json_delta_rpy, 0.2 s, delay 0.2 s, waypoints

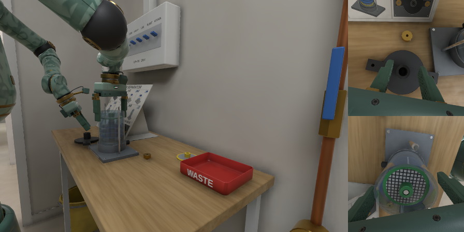R 413 1 139, 0 0 -100, -94 -35 0, 110. L 367 177 73, 50 -14 -85, -26 -97 1, 46. Base. Camera 177 -655 240, 63 77 -14, 78 -63 3

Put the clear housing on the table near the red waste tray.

{"right": {"position": {"x": 0.8, "y": -0.4, "z": -3.0}, "rotation": {"roll": 0.1, "pitch": -0.1, "yaw": 0.3}}, "left": {"position": {"x": -0.1, "y": 0.5, "z": -1.8}, "rotation": {"roll": 0.0, "pitch": 0.0, "yaw": -0.2}}, "base": {"forward": 0.3, "left": 0.6, "turn_left": 0.0}}
